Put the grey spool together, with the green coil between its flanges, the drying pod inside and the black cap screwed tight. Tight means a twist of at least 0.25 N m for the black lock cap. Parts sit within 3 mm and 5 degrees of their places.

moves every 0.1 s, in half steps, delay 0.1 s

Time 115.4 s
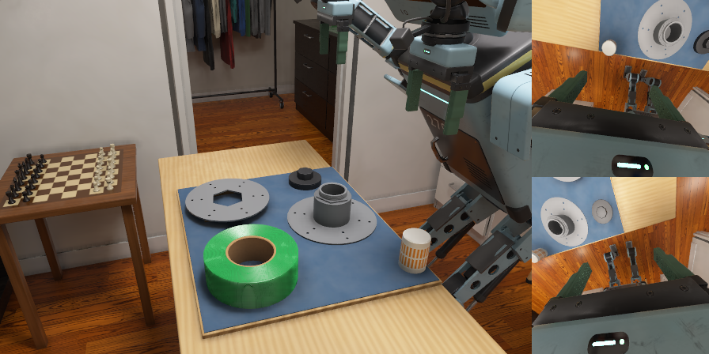C527 R541553517500600500480500598110e550525589 L570562426501600500480500598110e639519393

hold
B501502500
B504507501
B507514503
B510520505
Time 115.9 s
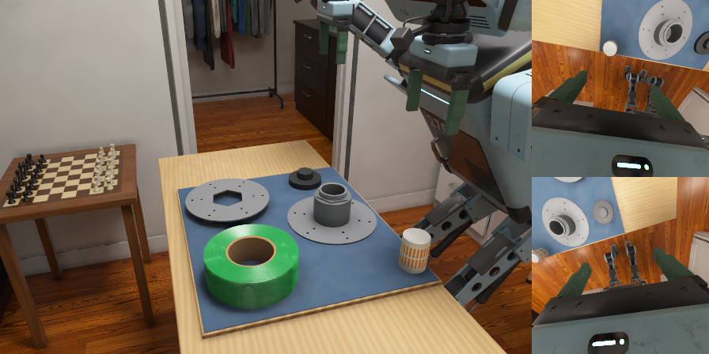C527 R541553516500600499480501598110e550525588 L569562424501600500480501598110e639519391

B513526506
B516530506
B517533507
B518534507
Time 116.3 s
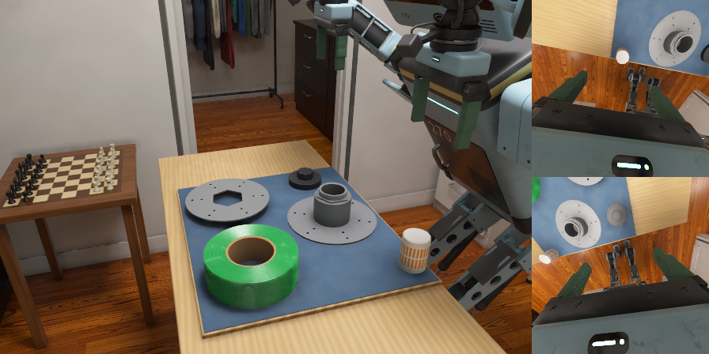C527 R537553500500600500478500598110e545525575 L568562409501600500478500598110e638519380

B517534507
B516531507
B515528506
B512524505
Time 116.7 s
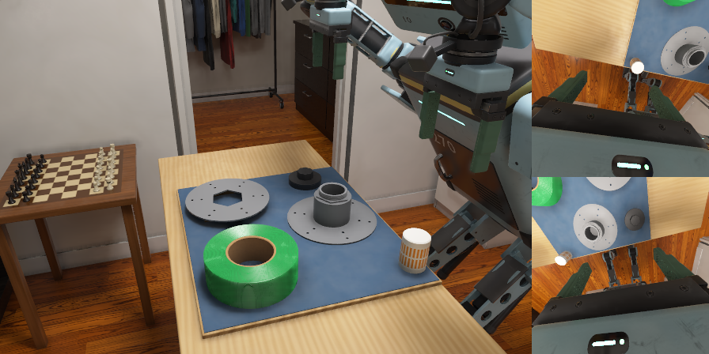C527 R534553482500600500476500597110e540525557 L566562392501600500476500597110e637519364

B509518504
B506512503
hold
hold
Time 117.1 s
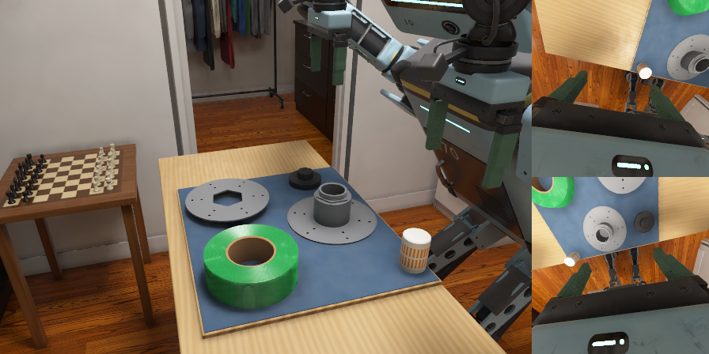C527 R532553473500600500475500597110e537525546 L565562383501600500475500597110e636519354

hold
hold
hold
hold
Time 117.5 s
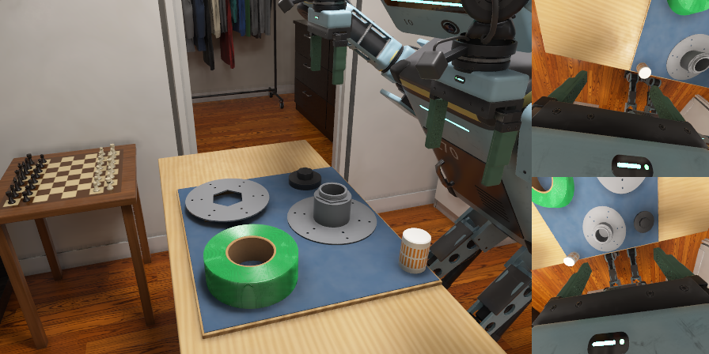C527 R532553474500600500475500597110e537525546 L565562384501600500475500597110e636519354

hold
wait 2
L500500496
L502498489502500501500
L505494484503500502500
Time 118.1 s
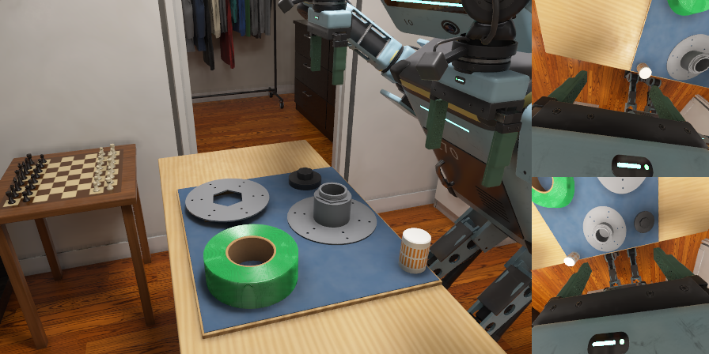C527 R532553473500600500475500597110e537525546 L565562383501600500475500597110e636519354

L506494478504500505500e521510492
L507494469508502507500e527512490
L510492464510502506500e529518487
L513494456510502506500e531526484
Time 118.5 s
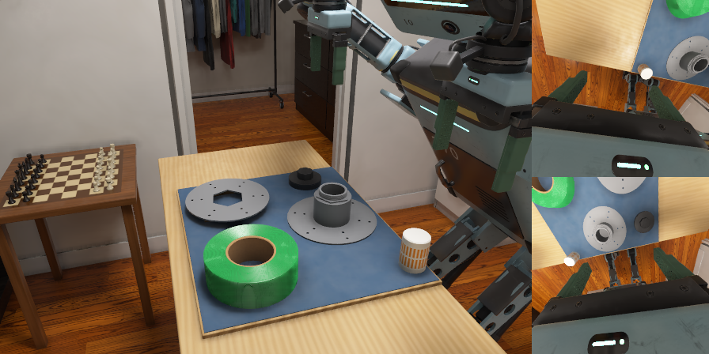C527 R532553474500600500475500597110e537525546 L566561378497600504475496597110e640522352

L515496453511502509500e534532483
L517496449513504510500e536538480
L519500446514506511500e536542480
L520506444515508514500e537548478
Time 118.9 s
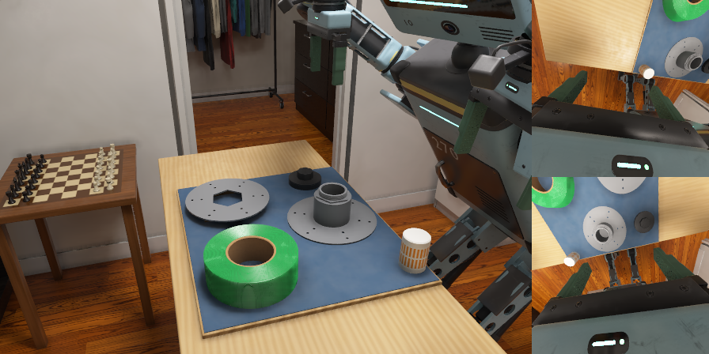C527 R532554474500600500475500597110e537525546 L569559368491599513478485596110e648529348

L520512444517510515500e535556477
L518518443517512515500e528560477
L516526447518516516500e521566477
L511532451520518517500e516572477
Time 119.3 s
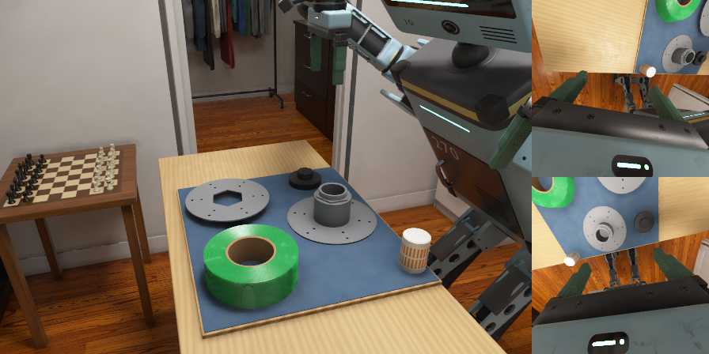C527 R532553473500600500475500597110e537525546 L574562355482595526487471595110e655541343

L505540456519520519500e506574478
L498546464520524521500e498578480
L490550473520528521500e484580481
L480552483519532523500e474576482
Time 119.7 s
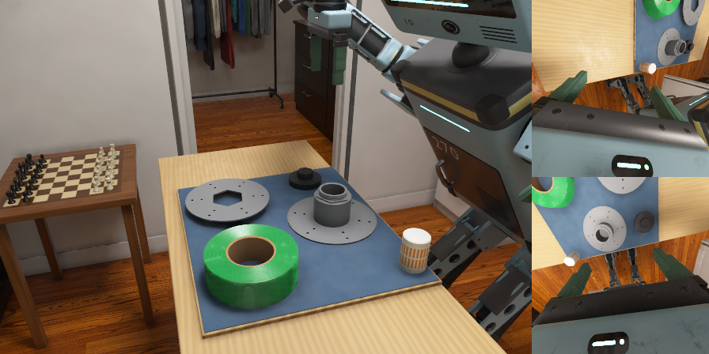C527 R532554473500600500475500597110e537525546 L575570345474586544507456590110e657558338

L468556495517534522500e465576488
L459554506516536524500e449572488
L448554516515540525500e437568492
L438548525512540526500e428556496
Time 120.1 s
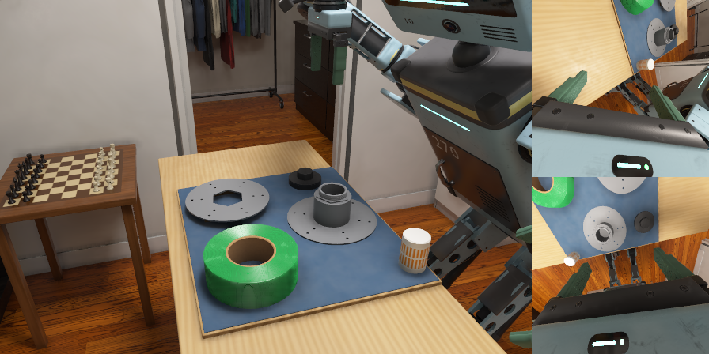C527 R532553473500600500475500597110e537525546 L569582344473573562537448577110e648574335

L430542535509540524500e420546501
L423538542507538523500e413536505
L416536550504536521500e409524511
L413534555499534518500e406512516
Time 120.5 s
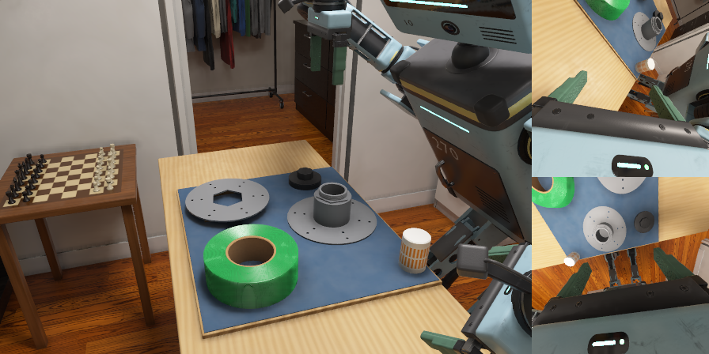C527 R532553473500600500475500597110e537525546 L555592350482563575567452557110e631585335

L412528557495530516500e409500520
L412526557493526512500e408492524
L417522553487522511500e413484527
L422518551483520509500e419474530
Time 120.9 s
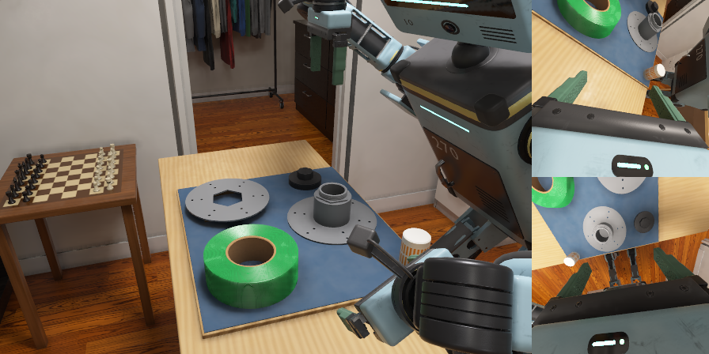C527 R532554473500600500475500597110e537525546 L535599362493563577584462539110e610586340

L426514549480520509500e426466533
L431510545478518510500e428460534
L437502539476516509500e436458536
L444498531474516508500e444456539
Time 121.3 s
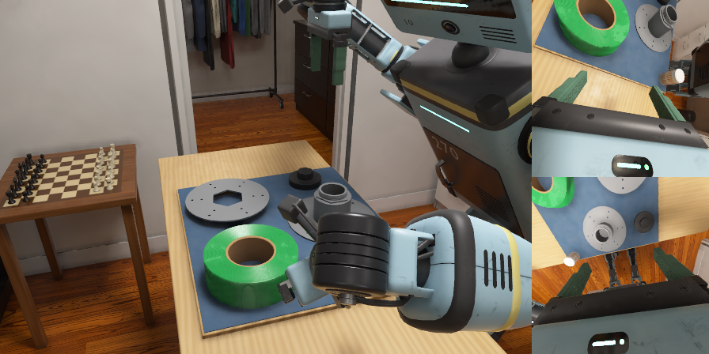C527 R532554473500600500475500597110e537525546 L519602373500573568591472530110e593579347

L449494526471516508500e448454539
L454488521471514508500e458454538
L457484516473512510500e464454537
L462482509473510510500e468454534
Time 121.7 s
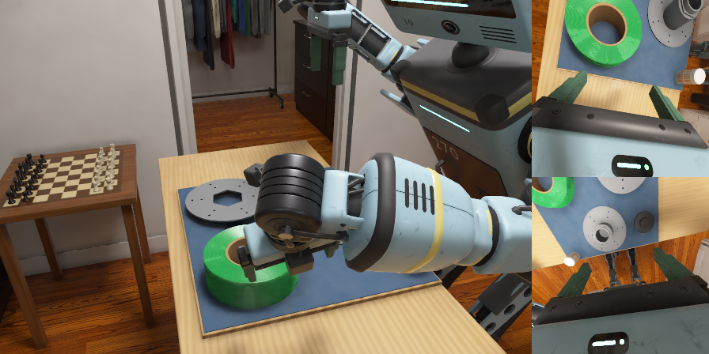C527 R532553473500600500475500597110e537525546 L508601379503585552596483523110e581569356

Re501502498 L466482505474510508500e475456534
L472480504477508507500e477464530
L476476502480508506500e485468528
L480478498482506506500e487468525
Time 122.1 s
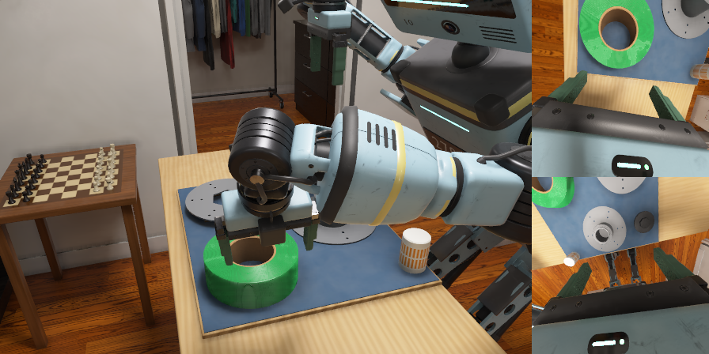C527 R532554474500600500475500597110e537525546 L500597381501594535598493517110e575560363

L483482497482504506500e490472520
L487484499485504505500e492476516
L491486499491504504500
L494492499495502501500
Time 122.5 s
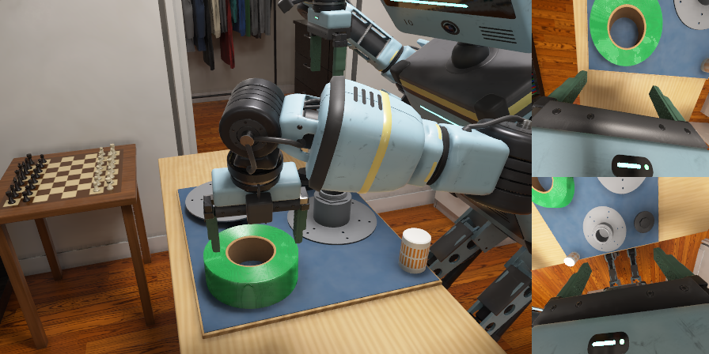C527 R532553473500600500475500597110e537525546 L496593381498597523599499514110e573554368

hold
hold
hold
R494508494498508499500
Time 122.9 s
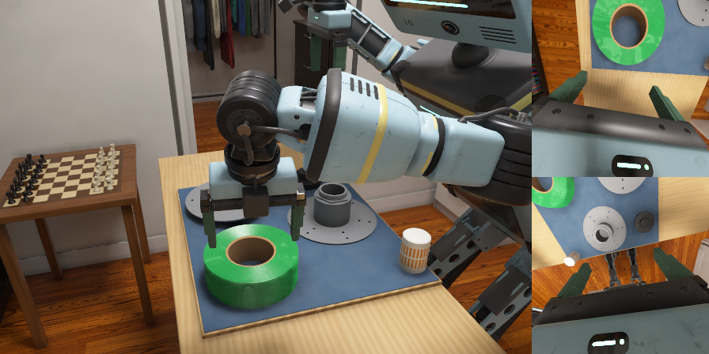C527 R532553473500600500475500597110e537525546 L495592380498598521599500513110e572553370

R487520487498516496500 L500502500
R478532478497526493500 L499504502
R471538471497532493500 L499504502
R469542470496534495500 L499506502
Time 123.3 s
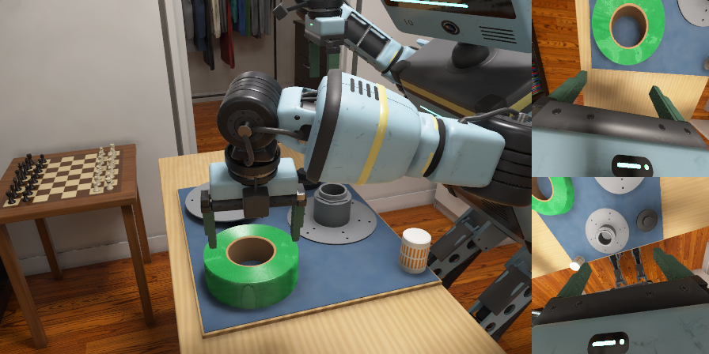C527 R529557471502600498486502599110e536527545 L495592381498598521599500513110e572553369

R470542468494536494500 L501508503
R470542468495536492500 L501508503
R469542470495536492500 L499510502
R469542470494534494500 L498512503
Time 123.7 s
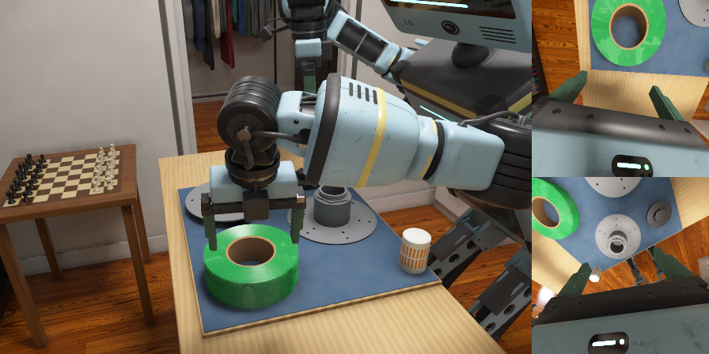C527 R523567464506600494513505599110e533532541 L495594381498598521599500513110e572554369

R470542468494534494500e493512484 L499514506
R470542468494536494500e493514481 L500516507
R470542468495536492500e490522482 L500518507
R468542469495536492500e489522479 L499518506
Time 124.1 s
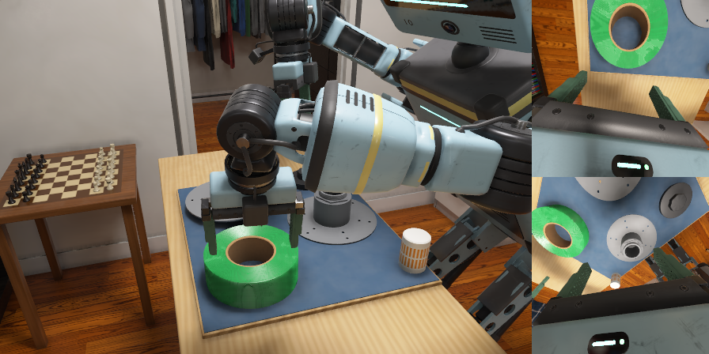C527 R516576457509599488540508592110e531535537 L495597382498598521599500513110e572555368

R468540469494536494500 L498520508499500502500
R469542470494534494500 L499522506
R470542468494534494500 L500522507
R469542467497536493500 L499520506
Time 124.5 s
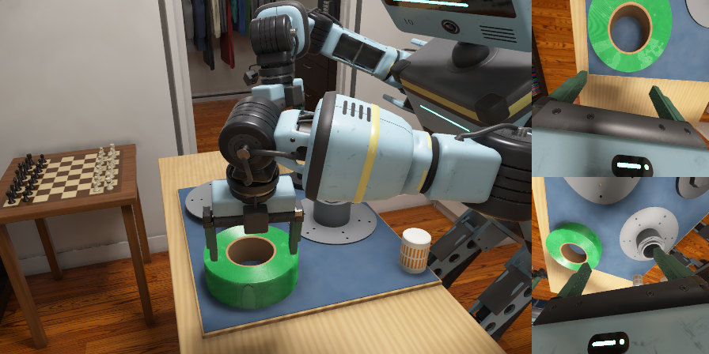C527 R509585450510598482563508577110e528540533 L495601384497598520599500513110e572557367

R468542469497536493500 L499520506
R468542469494536494500 L499518506
R468542469494536494500 L500516507
R469542467494534494500 L499514506
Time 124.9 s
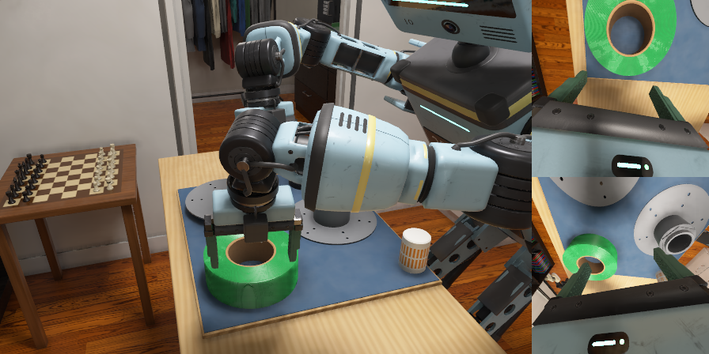C527 R502594443510597476582506557110e527546527 L495605385497598520599500513110e572559367

R468542469494534494500 L500512504
R468542469495536492500 L500512504
R468540469497536493500 L500510504
R471536471496530495500 L499508502
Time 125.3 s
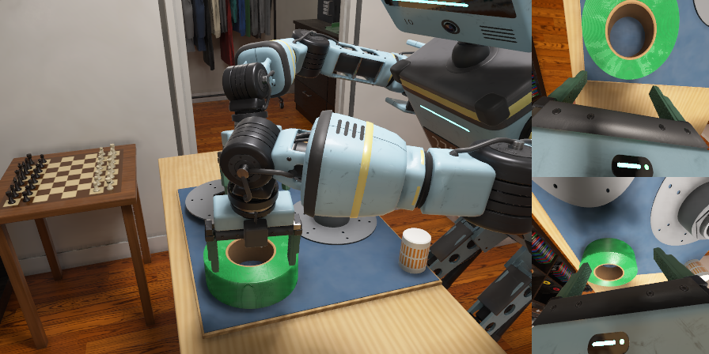C527 R494604436508595470594503533110e526552521 L495608386497598520599500513110e572561367

R476530478495526497500 L499506502
R483520485497518498500 L499506502
R492510493498508499500 L501506503
R498504496
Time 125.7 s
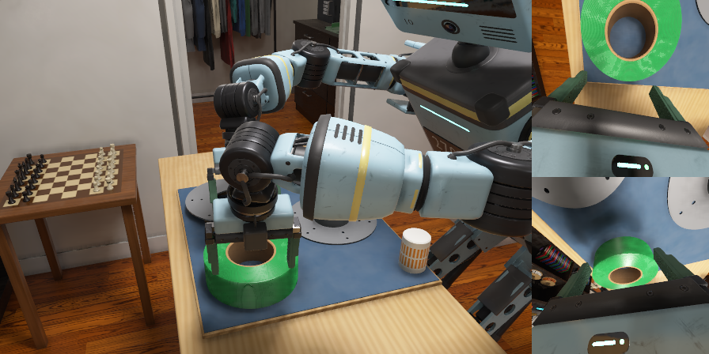C527 R489610432505594466599500514110e526557516 L495610387497598520599500513110e572561367

hold
R500500500500500500500
hold
L500502500
R501510498 L500512496501500498500
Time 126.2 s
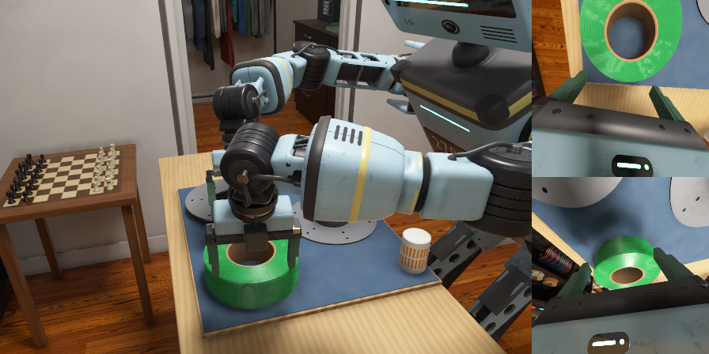C527 R489611431504594466599500513110e526557516 L495610387497598520599500513110e572562366

R500524496 L502526492
R500542493 L500544496503500499500e504516493
R501552491e499522490 L499558502
R503552488e501518482 L499558509
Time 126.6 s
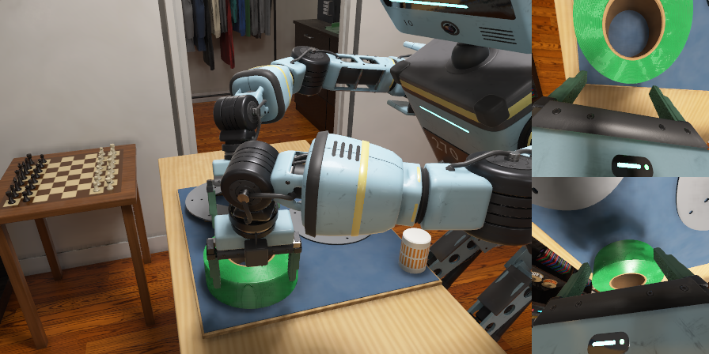C527 R489618430505594466599500513110e526560515 L495618386498598522599500513110e572564366

R501536482e506516483 L498544515
R504524481 L498528520
R501508482 L498510520
R504500486 L498500515
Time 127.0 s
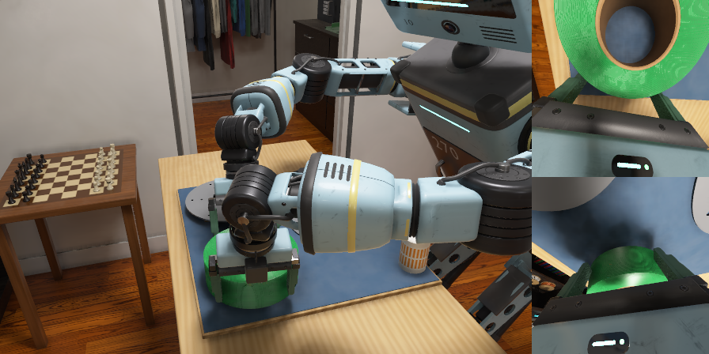C527 R489624427504594467599500513110e527564511 L495626389498598521599499513110e572568366

R504500486
hold
hold
R504490486 L496490514
R506478487 L498478515
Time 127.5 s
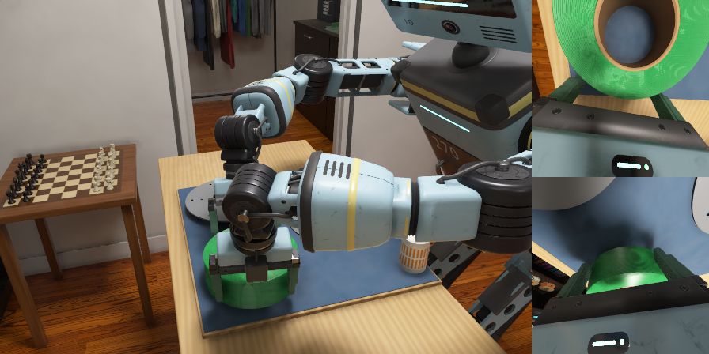C527 R489624427504594468599500513110e527564510 L495626389498598520599499513110e571568366

R514456497 L507456523
R525438508 L519440537
R540434527 L535434554
R553436539 L547436566
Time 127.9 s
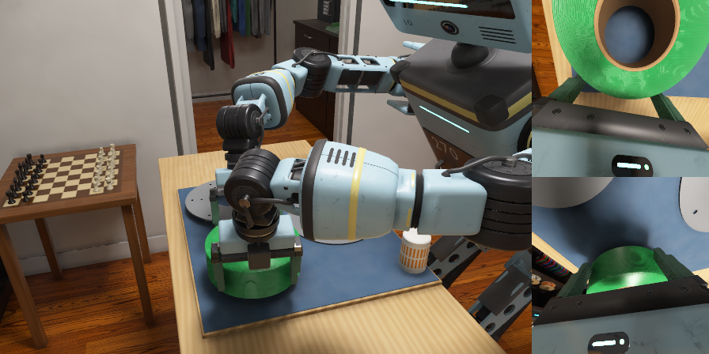C527 R491618429504595468599500513110e527560514 L497619391498598520599499513110e573565365

R558436547 L553438572
R560436548 L554440573e520466486
R562442549 L558444575504500500500e521466489
R565452551 L559454576e516470493
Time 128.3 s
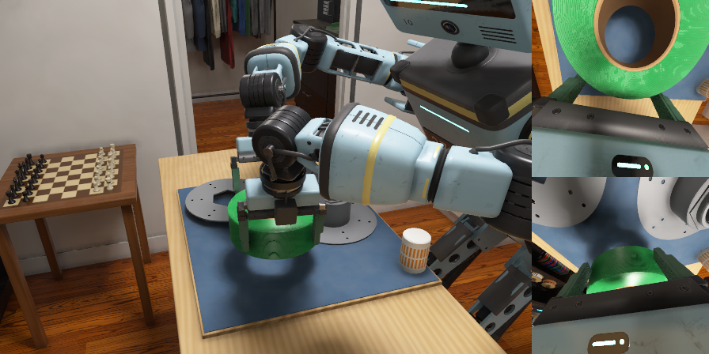C527 R502606441504595468599501513110e526548531 L507607403498598520599499513110e578558361

R567466555 L563468578
R570478559e516470578 L566480580
R570488561e519474577 L567490583
R569492560 L565494582505500503500
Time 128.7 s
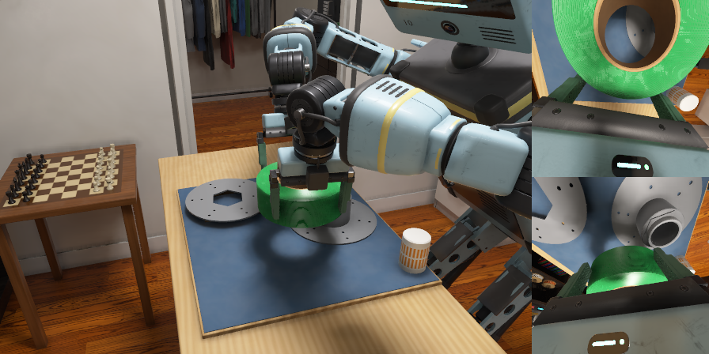C527 R515600454504595468599501513110e529541548 L521601417499598520599499513110e581553359

R564496557 L561498577
R561500551e513508564 L555502571
R547504538e506520548 L545504557
R535506523e503520534 L531504542
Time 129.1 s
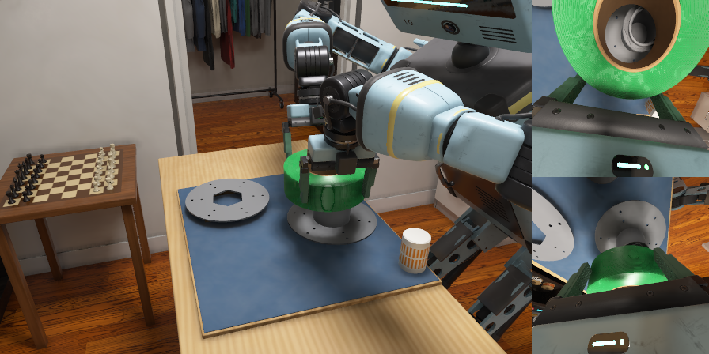C527 R529601469503595468599501513110e532539563 L534602431498598520599499513110e581552360

R520502510 L516502528
L506498518
R504494493
hold
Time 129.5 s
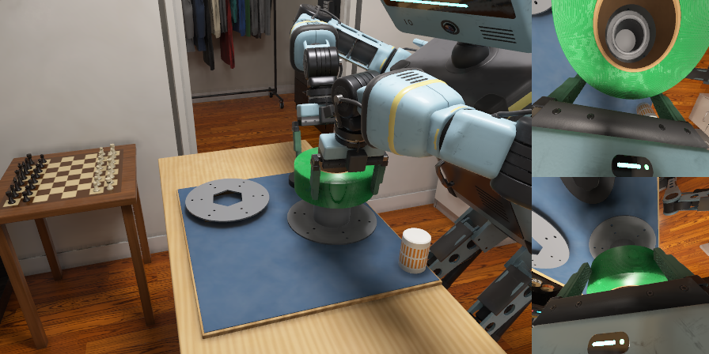C527 R533602473504595468599501513110e533541568 L538604436499598520599499513110e580551361

hold
R502508492490502501500 L497500512500500504500
R501522494486502503500 L498510515496500507500
R501526494 L497518517
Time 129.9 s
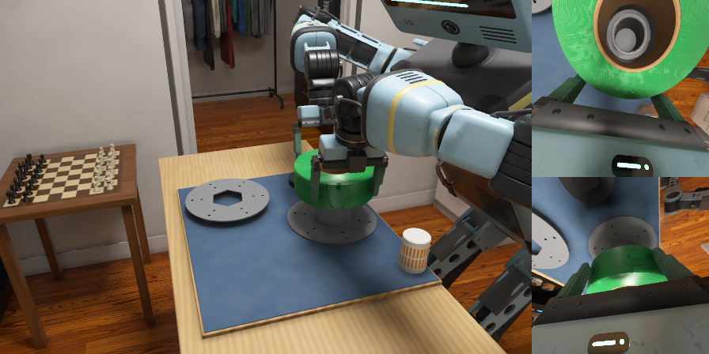C527 R533604473503594466599502513110e533542568 L538605436498598517599500513110e580551361

R501526491 L499524513
R502534489 L498536511e496514500
R502544489 L498544511
R503548490e490520494 L497548512
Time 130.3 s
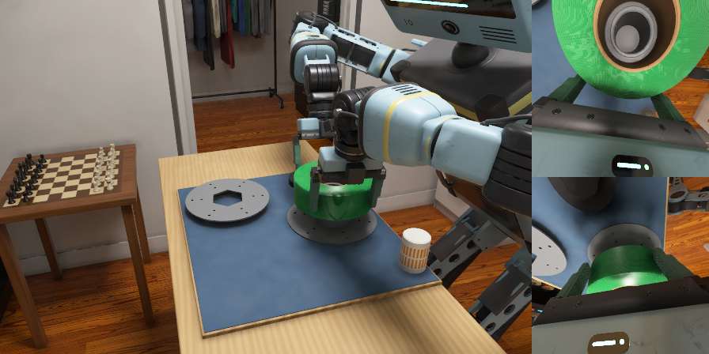C527 R533613474502593464599503513110e532546569 L538613436497599516599501513110e578553362

R503546490e491518492 L498546511
R505534489 L498534511
R503520490 L498522511
R503506490
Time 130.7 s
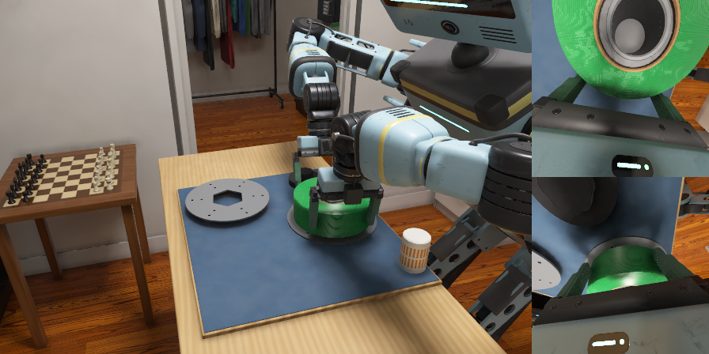C527 R533623474502593464599503513110e530550568 L538623436497599516599501512110e577558362

L499498513
hold
hold
R502500501 L500498500503500502500
R498498511498500499500 L500496488502500501500
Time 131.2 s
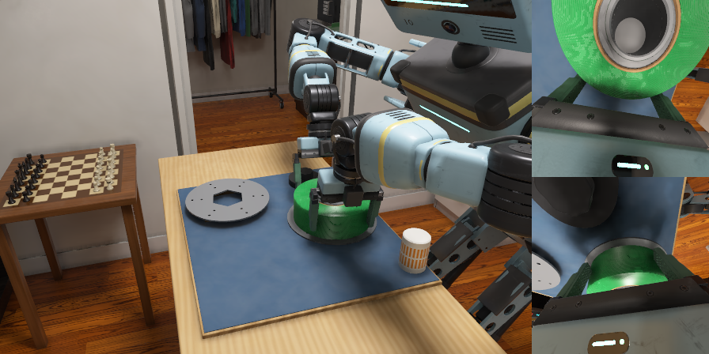C527 R533623474502593464599503512110e530551568 L538623436497599516599501512110e577559362

R496486521 L501484479
R488474523502500501500 L501464479500498500500
R460476523504496500500 L495438490498498499500e510468499
R429484525504492500500 L480422502498496499500e500460512
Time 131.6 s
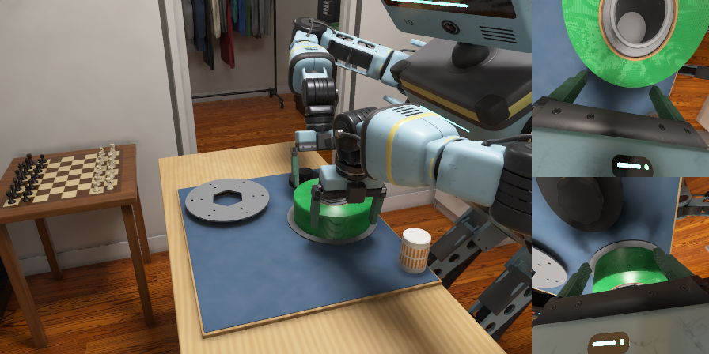C527 R531620478501593464599503513110e531551572 L539618433497599516599501513110e580558359

R412494526504490500500 L447438517501492498500e480472530
R405500526504490500500 L416468526503488499500e462484547
R403502525505490499500 L401488532504486500500
R405500526504490500500 L399496532504484500500
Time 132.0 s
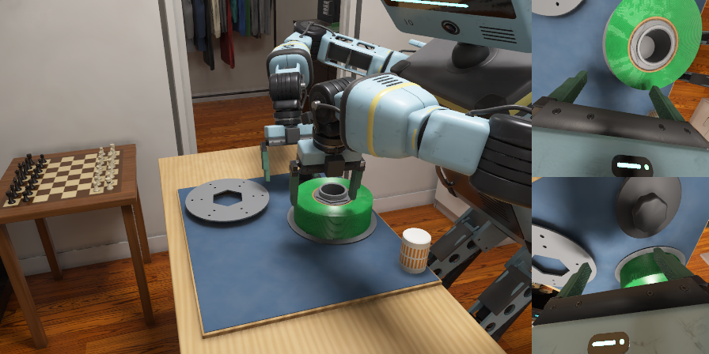C527 R512618484504595468598502520110e532553574 L525607437496598517598501519110e575552366

R405502526506488501500e489508479 L398500534503484499500
R404502528506488501500 L398500534502484501500
R404502528506490501500 L396500533503484502500
R405502526506490501500 L400504530503484502500e459514587
